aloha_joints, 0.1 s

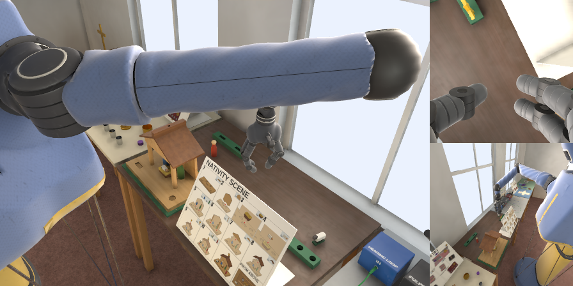R joints 104 56 -125 118 -65 -4 15, 625 -363 266, 0 2 -100, -69 72 1, 32, tips 0 -28 177, 15 26 178, -15 27 178. Torso joints 918. Base. Camera -199 -813 1048, 63 49 -60, 61 -79 -1
[1.810, 0.982, -2.174, 2.065, -1.143, -0.068, 0.262, 0.21, 0.000, -0.028, 0.177, 0.015, 0.026, 0.178, -0.015, 0.027, 0.178, 0.918, 0.000, 0.000, 0.000]

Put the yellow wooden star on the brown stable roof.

[1.783, 1.066, -2.170, 2.038, -1.148, -0.095, -0.002, 0.21, 0.000, -0.028, 0.177, 0.015, 0.026, 0.178, -0.015, 0.026, 0.178, 0.917, 0.000, 0.000, 0.000]
